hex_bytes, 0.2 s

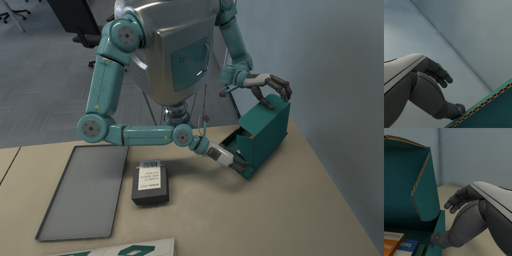R 166 576 316, 70 68 23, 50 -23 -84, 56, tips 16 12 124, 21 82 126, 4 83 125. L 286 408 435, 63 42 -66, -29 91 30, 48, tips 16 -13 124, 21 -76 126, 4 -76 125. Base. Camera 1464, 0 78 62, 100 0 0

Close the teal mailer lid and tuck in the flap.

8008008008008008005BE80080080080080080080080080080284B84F68D8078007E28047DF7FE800800800800800800800800800
